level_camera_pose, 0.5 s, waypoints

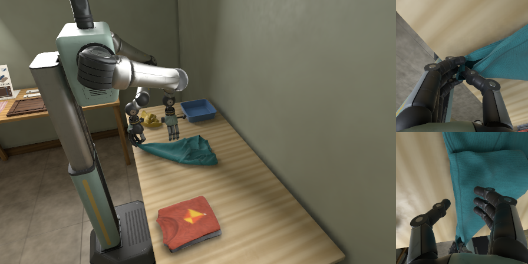R -157 826 1154, 3 100 -9, 34 -10 -93, 45, tips 0 -32 145, 23 31 147, 0 31 147, -23 31 147. L -360 849 1104, 1 100 0, 94 -1 -33, 0, tips 0 6 143, 23 -3 144, 0 -12 147, -23 -3 144. Base. Camera 897, 0 57 82, 100 0 0
R461706539503600491534490407045t500500500i500500500m500500500r500500500 L410712526501600500594499467000t500500500i500500500m500500500r500500500 B500500500

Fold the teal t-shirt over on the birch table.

R461713538504600491534490407045 Lt500493497m500510496r500499500
